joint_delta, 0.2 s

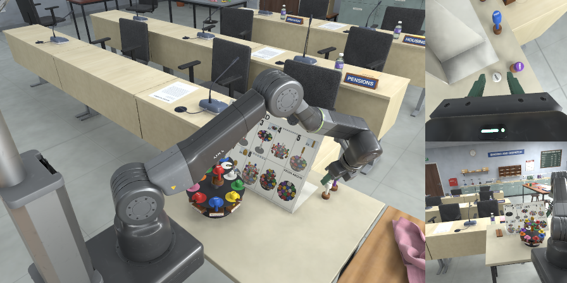R joints 23 69 44 28 71 -103, 701 -231 90, 15 42 -90, 94 -35 0, 48. Torso joints 524. Base. Camera -223 -562 850, 59 59 -55, 70 -71 -2

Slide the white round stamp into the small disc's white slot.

R501514499502489493500 B500500500
